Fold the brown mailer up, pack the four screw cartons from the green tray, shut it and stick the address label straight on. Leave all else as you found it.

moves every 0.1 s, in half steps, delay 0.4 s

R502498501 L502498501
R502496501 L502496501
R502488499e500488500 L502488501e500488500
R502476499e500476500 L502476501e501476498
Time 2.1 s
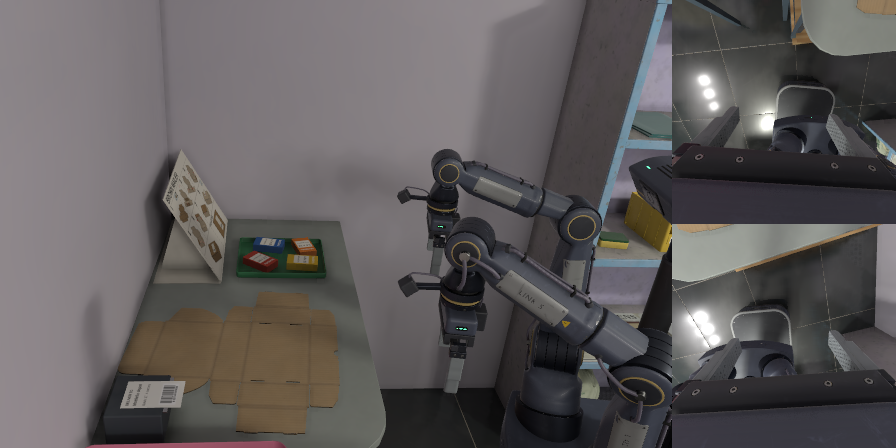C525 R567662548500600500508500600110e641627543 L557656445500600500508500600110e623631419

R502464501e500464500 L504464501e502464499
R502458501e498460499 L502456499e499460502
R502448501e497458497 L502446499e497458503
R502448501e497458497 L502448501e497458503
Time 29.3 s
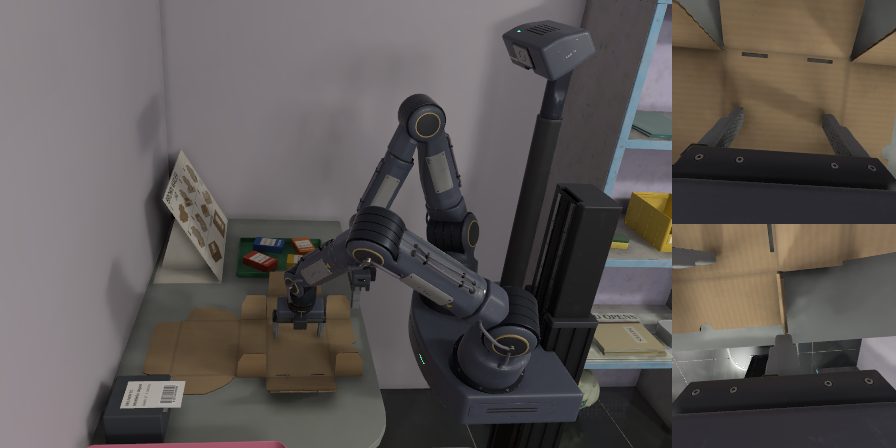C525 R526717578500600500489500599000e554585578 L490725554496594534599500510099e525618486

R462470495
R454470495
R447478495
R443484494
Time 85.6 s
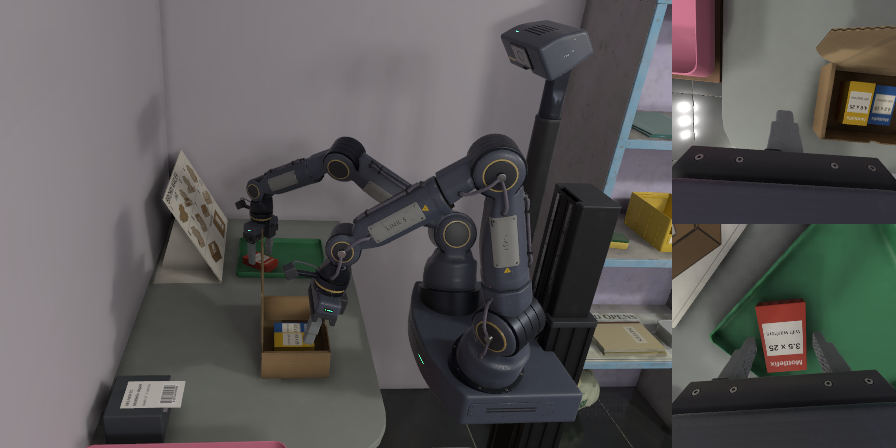C525 R455721641500600500553500585070e513622605 L497684493474597497488500599000e575580489

hold
hold
hold
hold
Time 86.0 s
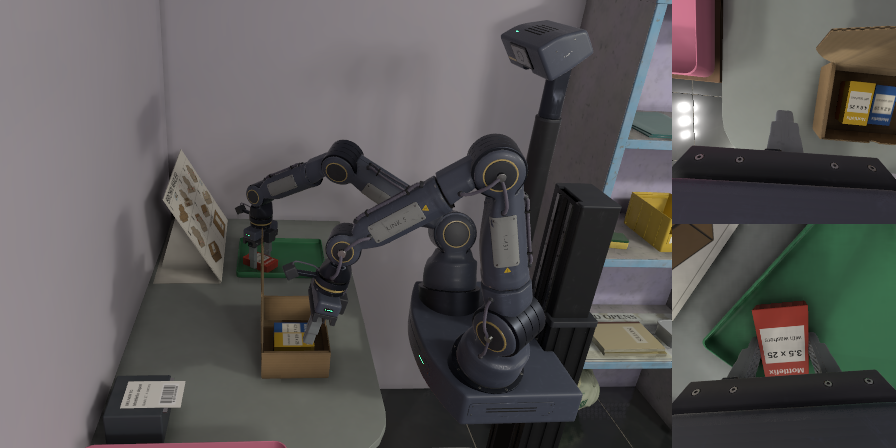C525 R455724641500600500553500585056e512624605 L497684493474597497488500599000e575580489

R502480499
R502448499
R507418491500496500500
R512400479500488500500e531444478
R528412452500482500500
R544446419500480500500
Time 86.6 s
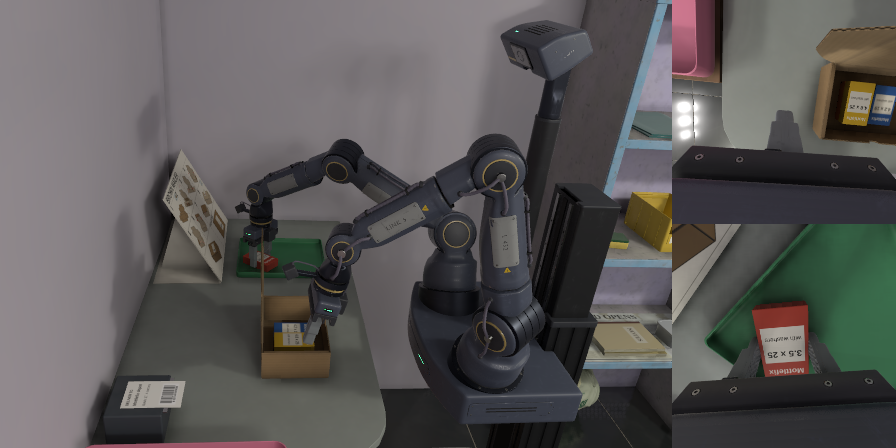C525 R455721641500600500553500585055e513624605 L497684493474597497488500599000e575580489

R557476396500478500500
R560488390500476500500
R560488392500476500500
R560488390501478498500
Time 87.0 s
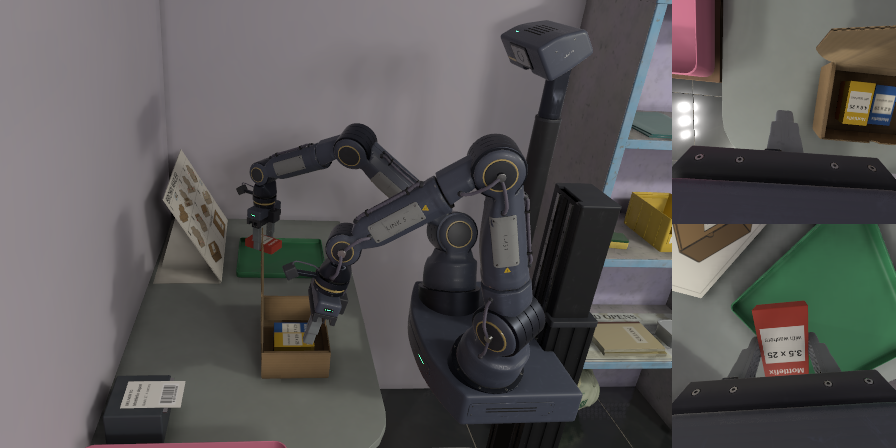C525 R459704634500600500545501589055e519612601 L497684493474597497488500599000e575580489

R558490390501478498500
R555492389500478500500e546470455
R549492387498478499500e540476453
R541492385498478499500
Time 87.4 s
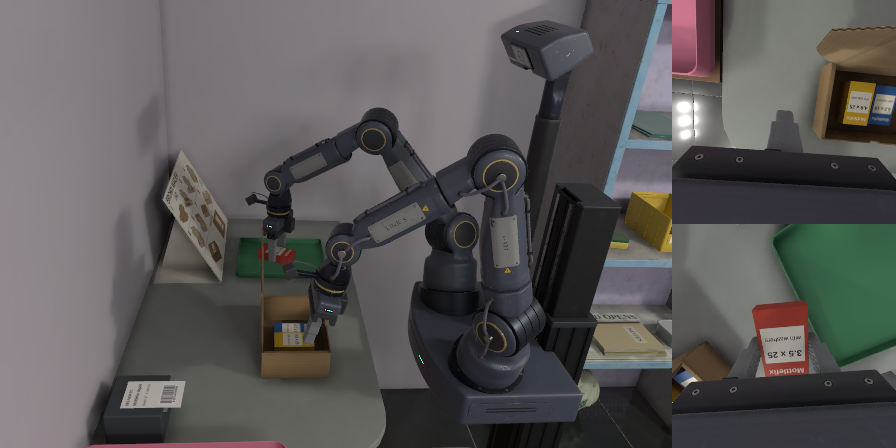C525 R472701611499600500529500596055e531598591 L497684493474597497488500599000e575581489

R531496382500476500500
R520500379500476500500
R512500377500476500500
R508500377500478500500
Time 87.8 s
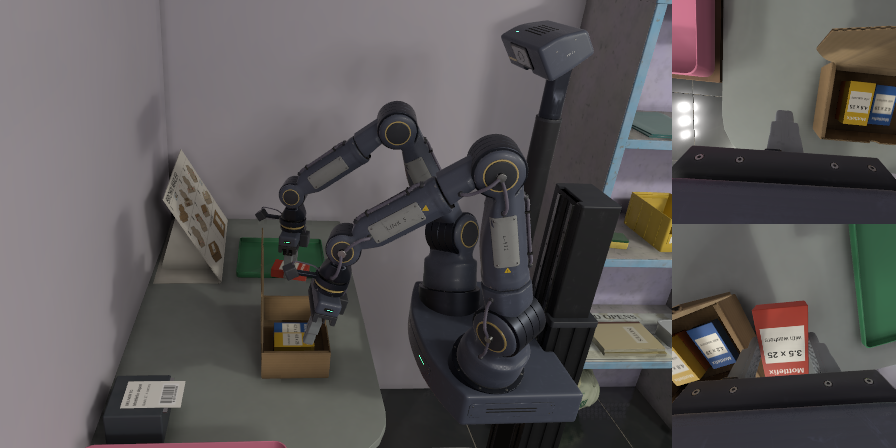C525 R483700588500600500513500599055e541591582 L497684493474597497488500599000e575581489

R505500404500482500500
R503500453
R503498490498498499500
hold
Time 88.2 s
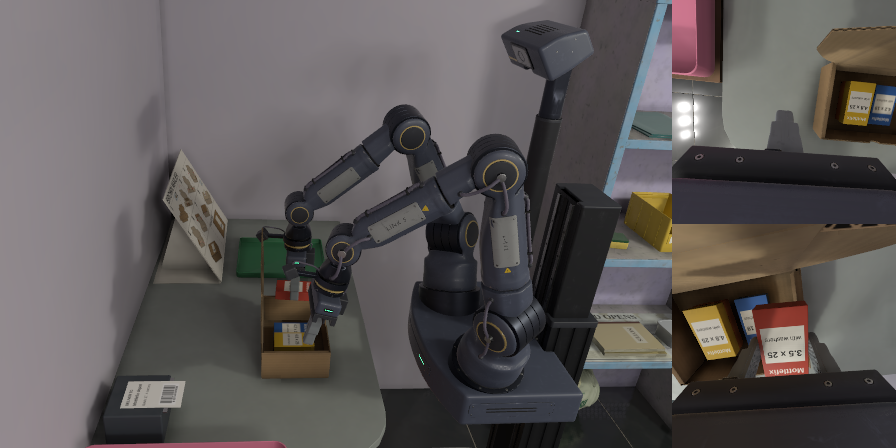C525 R486700562499600500496500600055e546590572 L497684493474597497488500599000e575580489

hold
hold
hold
R501498502
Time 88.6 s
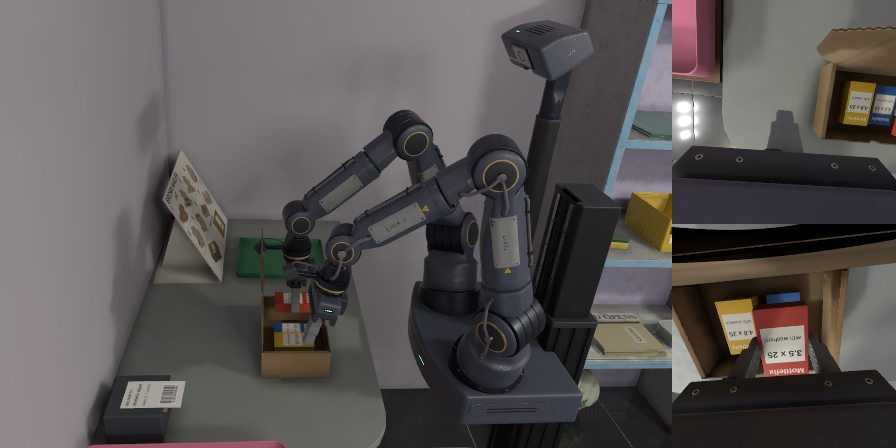C525 R487700552500600500490500599055e546592566 L497684493474597497488500599000e575580489

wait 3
R502534501
R502566501
R502574501e463536477
R502558501e470530481
R502540501e479522488
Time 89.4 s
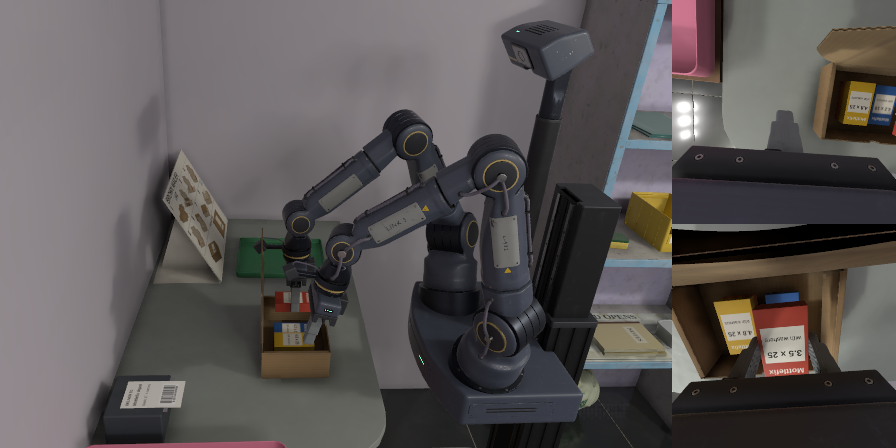C525 R487701553500600500490500599055e546592566 L497684493474597497488500599000e575580489

R502526501500500500511
R502512501
hold
hold
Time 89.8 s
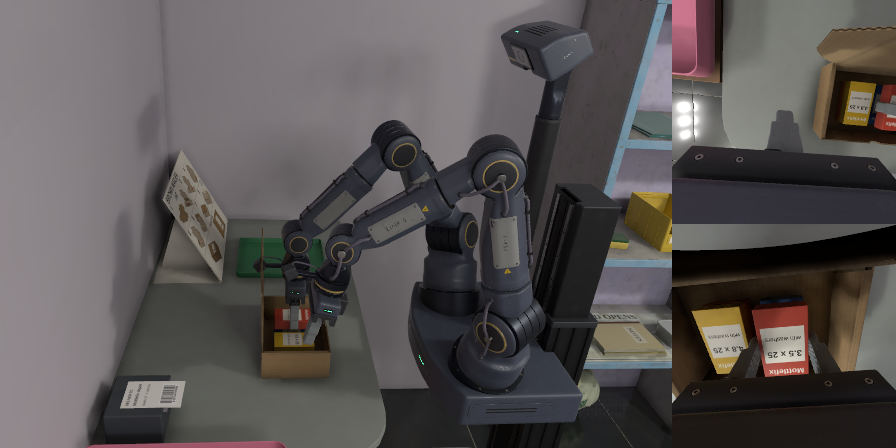C525 R487714553500600500490500599055e539598562 L497684493474597497488500599000e575581489

hold
hold
hold
hold
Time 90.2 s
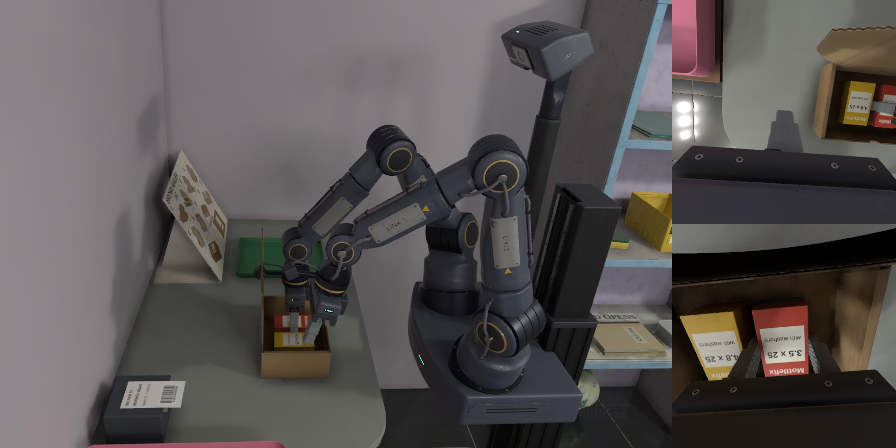C525 R487718553500600500490500599055e537600561 L497684493474597497488500599000e575581489

R502490501
R500452500
R498412506499500504505
R490400526492496512500
R483418553485494523515 L500494506
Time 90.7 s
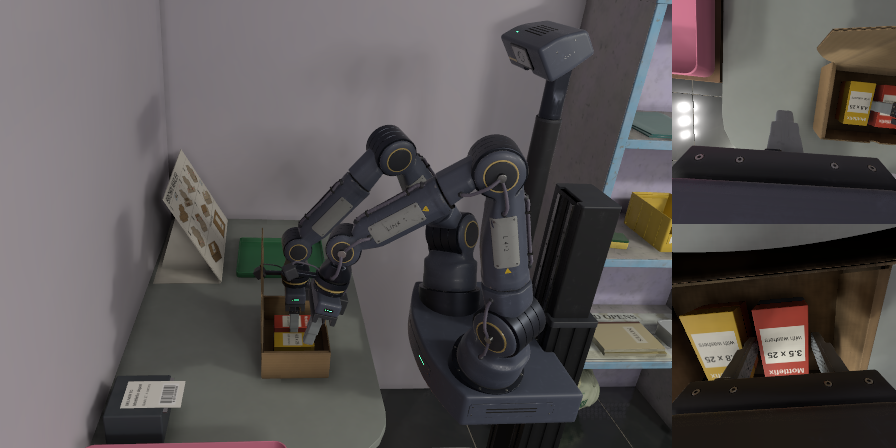C525 R487718553500600500490500599066e537600561 L497684493474597497488500599000e575581489

R471446579480492534500 L487468532499500504500
R464470592474492540512 L475440559498500506500
R462480595473490542500 L470428570498502508500
R466478590476490541510e519498630 L470432568498502506500
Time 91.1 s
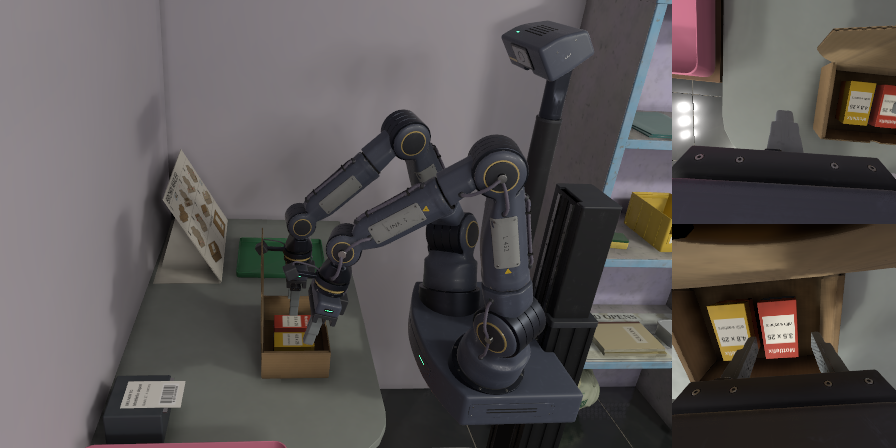C525 R485702556494600496488503599071e545592567 L497684493474597497488500599000e575581489

R470478583476492539500e519506616 L474438561500500506500
R472480575479494536500e519514603 L478444556500500506500
R475482572482494532509e514520589 L478448550500502506500
R475480574482492534500e511522578 L475446551500502506500
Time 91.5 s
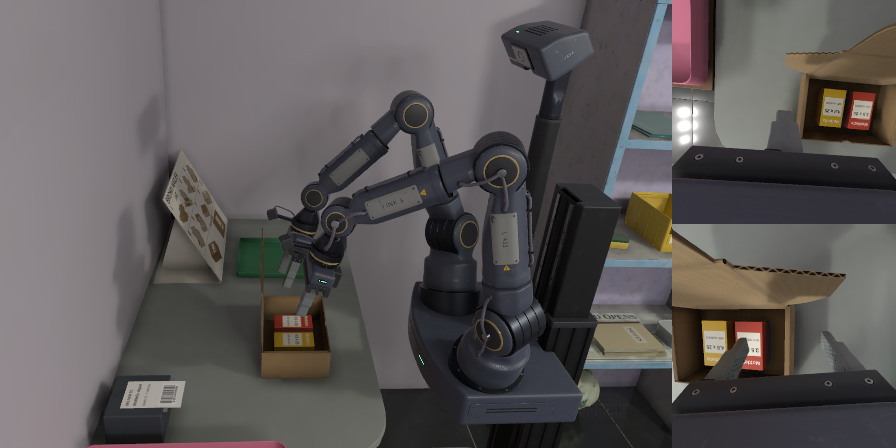C525 R477695575467592477479517596097e551586594 L491672504470595496489500599000e577580492

R472478575479492536500 L476442554500500506500
R476478568482494532500 L471448558499500504500
R486486542490496520500 L458458569499500504500
L443476575501500504500
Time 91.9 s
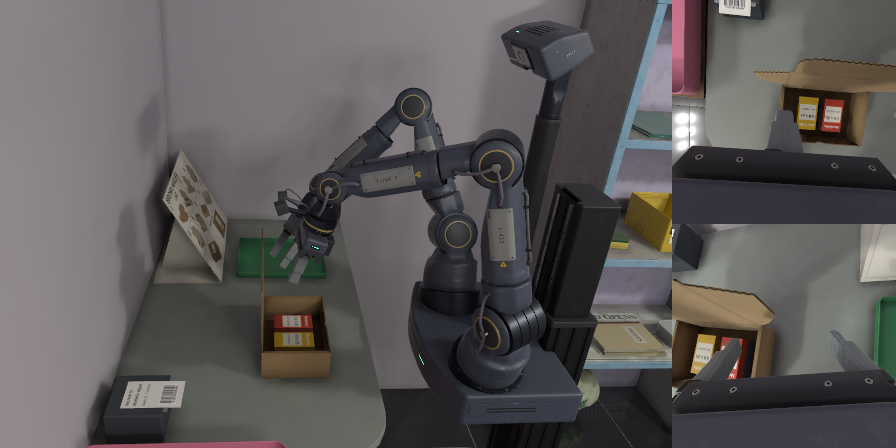C525 R471691591448576462469525592110e555588616 L486660516466594496490500599000e578580497

R501498498 L433494575
L438504565
L462506539
hold
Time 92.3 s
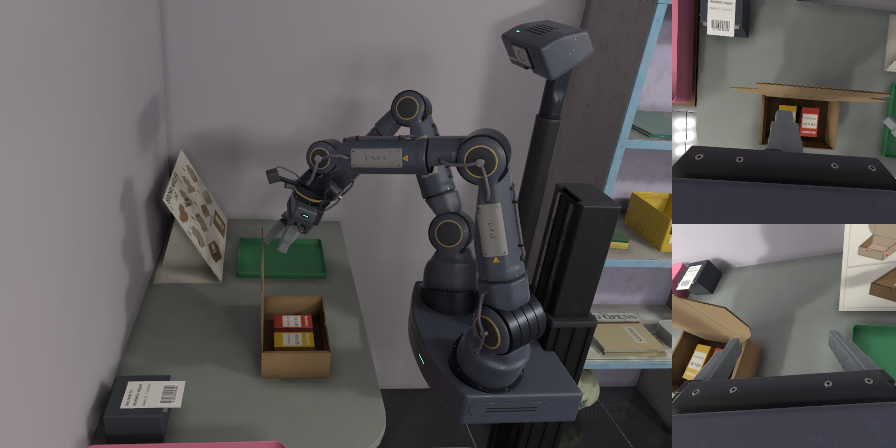C525 R467688602437561452460527588110e555592627 L478650530463593496490500599000e574582505

hold
hold
hold
hold
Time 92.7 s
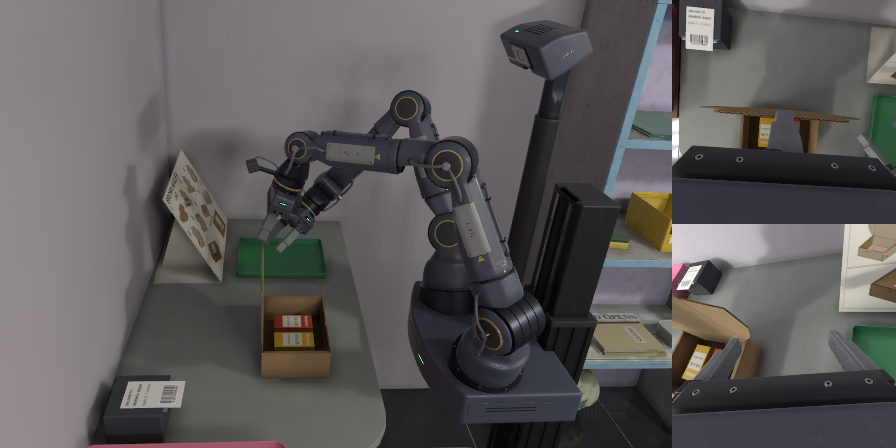C525 R467688603437561453461527588110e555592627 L467651542463593496489500599000e562590516

R503500497 L502498499
L502498499
hold
hold
L504508499
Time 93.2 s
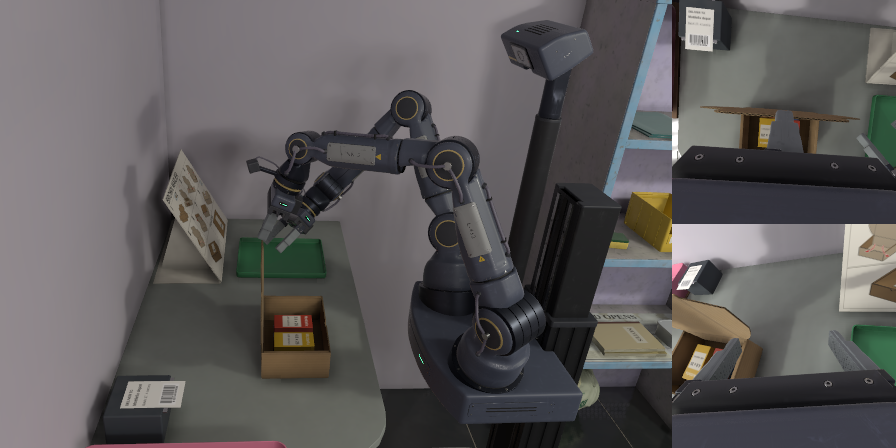C525 R467688603437561453461527588110e555592627 L467651541463593496490500599000e562589516

L506518500
L505520497
L505512497
L505508497
L508508500
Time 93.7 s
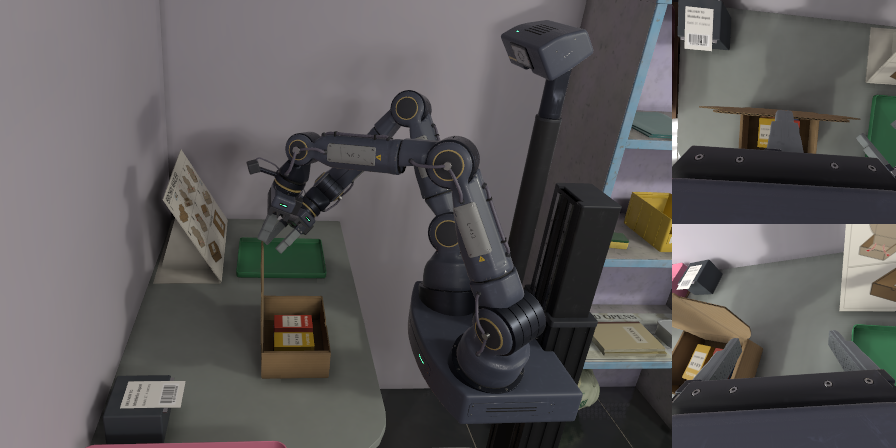C525 R467688602437561453461527588110e555593627 L467652542463593496490500599000e562589516

L513510499
L516512501
R501498498 L518514501
L523518500
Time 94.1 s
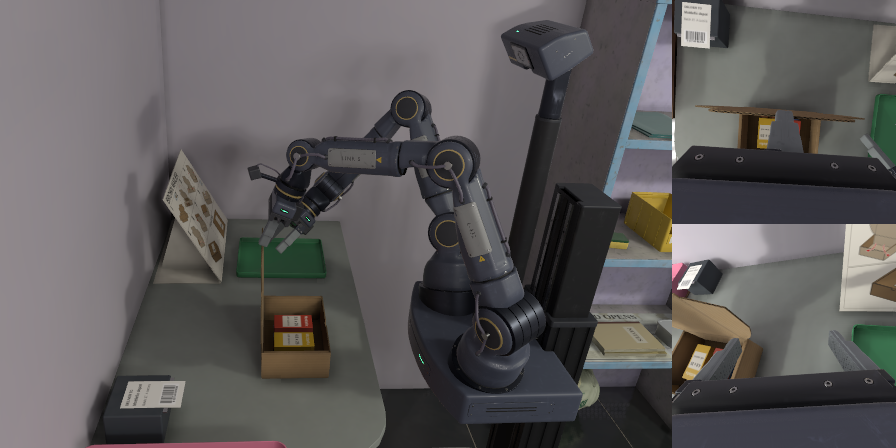C525 R467688602437561453461527588110e555593627 L468654542462593496490500599000e563589516

L527522501
L531526501
L533532501
L535538502
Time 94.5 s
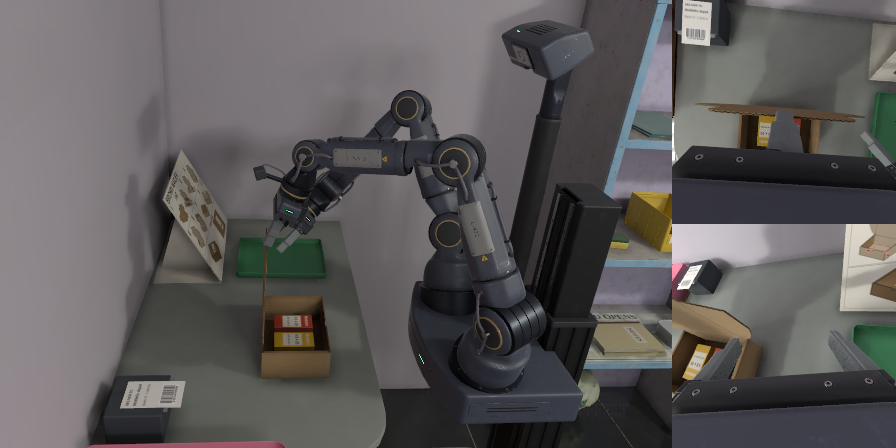C525 R467688602437561453461527588110e555593627 L471655542461592496490500599000e565588516

L535544502
L533544501
L529544500e513500512
L525546501e508504515
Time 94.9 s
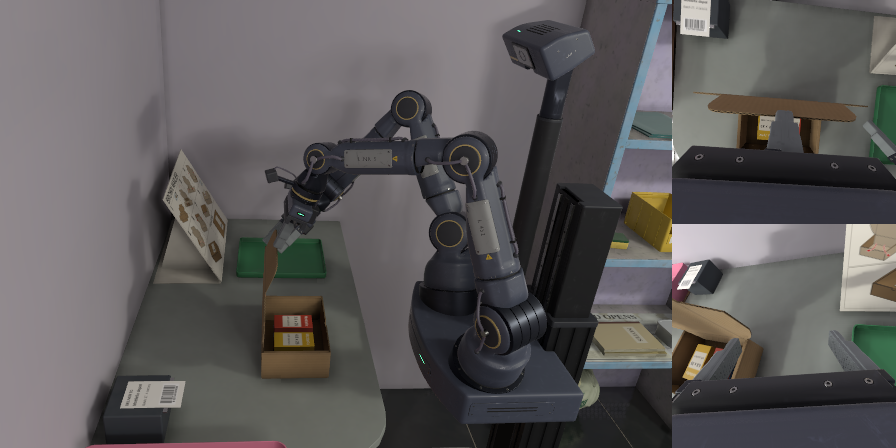C525 R467688602437561453461527588110e555593627 L477657542461592496490499599000e569586515

L515550500e496506513
L506552500
L499550498
R498498499501502502500 L500540492500500500510
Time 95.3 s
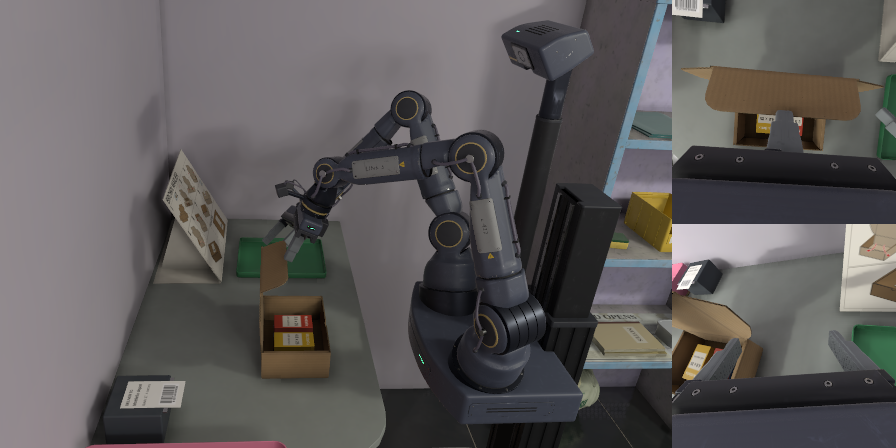C525 R467688602437561453461527588110e555593627 L483665543462592496490500599000e573585516

R481492501509512507500 L534518468499500502508
R463488500518522511500 L566500438499500504527
R461486497520524512500 L556496420500500508500
R467490499516522509500e488498484 L523506419499500510500
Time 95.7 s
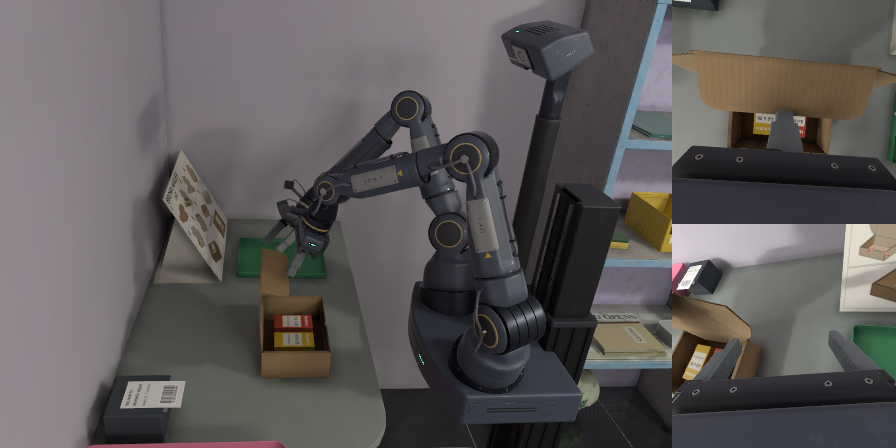C525 R467688602437561453461527588110e555593627 L483675543462593496490500599000e571587518

R470494502514520508500e479492463 L502512420499500512540
R468492501514520508500e472486438 L499514416498498514500
R468488501516522509500e466484415 L500514411498500516500
R470486502516520509500 L498514406497500518522
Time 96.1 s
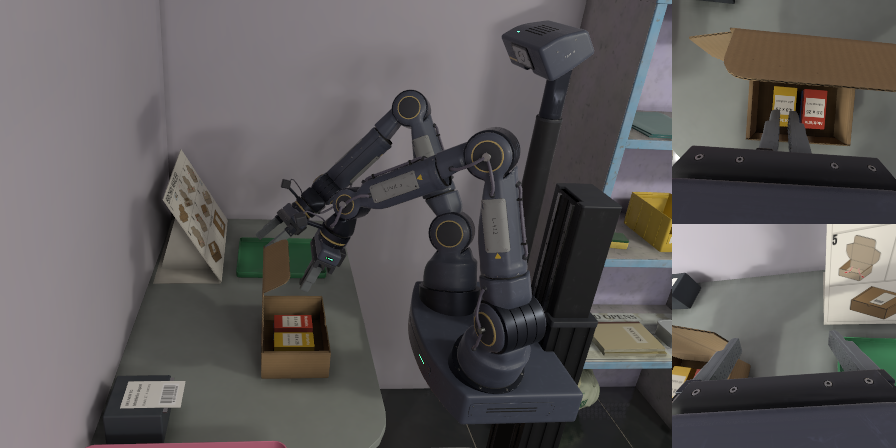C525 R460686603427560469472515595110e555592626 L493677531458591496490499599015e579582512

R482490503510512507500 L495516395500502521500
L494518398503504520532
L492514427506506516500
L488510455509508513500
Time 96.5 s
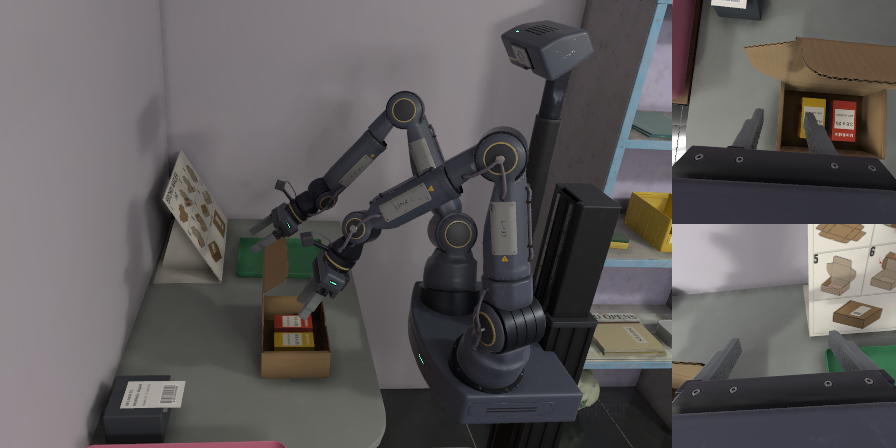C525 R453685603420559487486503599110e550590615 L492680513449586495490500600056e582580505

L485508471510510509500
L485508473512510510500
L485506473511510512500
L487506473510510509500
